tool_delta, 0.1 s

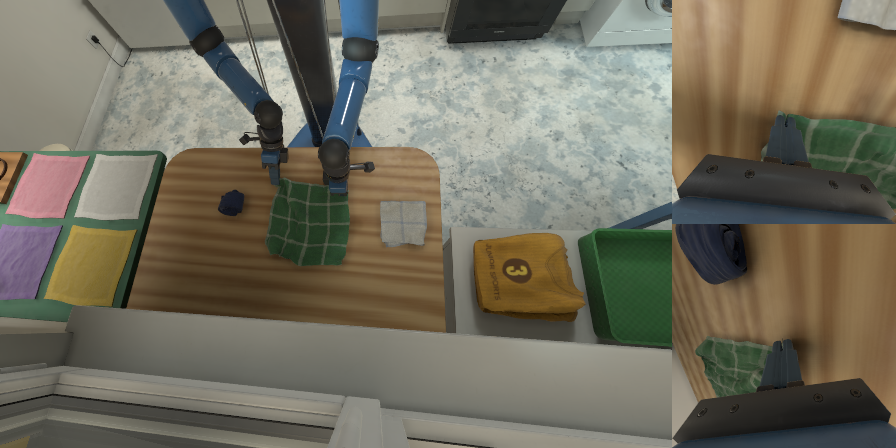R -305 868 453, -16 87 -46, 0 46 89, 2. L -84 876 404, 0 100 0, -7 0 -100, 2. Base. Camera 1028, -11 94 32, 99 12 0

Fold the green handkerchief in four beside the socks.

R500500499501500500506 L500496501500500500509 B500500500
